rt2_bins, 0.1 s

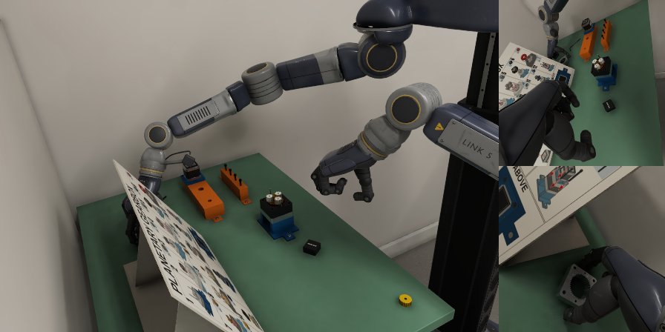R 614 -485 17, 0 0 -100, 92 39 0, 76, tips 15 1 125, 23 92 125, 7 92 126, -10 40 66, -22 39 60. L 377 -88 171, 0 0 -100, -35 94 0, 27, tips 16 -18 107, 16 -76 108, 6 -44 74, -10 -40 66, -22 -39 60. Base. Camera 907 314 607, -54 -70 -47, -76 65 -9

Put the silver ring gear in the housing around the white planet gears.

0 128 128 128 128 128 128 77 128 129 128 128 128 128 128 127 128 128 128 128 128 128 128 128 128 128 128 128 128 183 128 128 128 128 128 128 128 128 128 128 128 128 128 128 128 128 128 128
